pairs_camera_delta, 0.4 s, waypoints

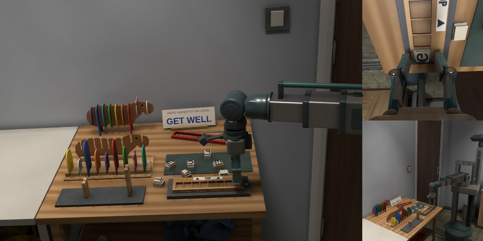R 166 160 1511, 7 89 45, 4 -46 89, 44. Camera 891, -7 -89 -45

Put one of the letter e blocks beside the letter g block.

position x=-11 y=-19 z=+18 rotation rx=-1.9 ry=-18.8 rz=-9.6
